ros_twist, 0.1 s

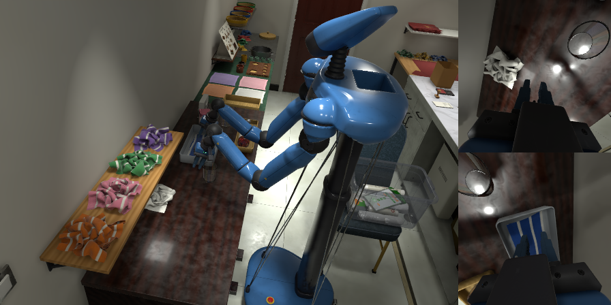R 614 -268 180, 35 4 -94, 94 -1 35, 26. L 578 -2 180, 34 2 -94, -91 -24 -33, 20. Base. Camera 269 1367 1247, 9 -82 -57, -98 -16 7

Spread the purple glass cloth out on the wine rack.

right_twist: {linear: {x: -0.014, y: 0.061, z: 0.069}, angular: {x: 0.25, y: -0.11, z: -0.55}}
right_gripper: {position: 0.026}
left_twist: {linear: {x: 0.014, y: 0.041, z: 0.072}, angular: {x: -0.15, y: -0.13, z: 0.26}}
left_gripper: {position: 0.028}
cmd_vel: {linear: {x: 0.000, y: 0.000}, angular: {z: 0.00}}
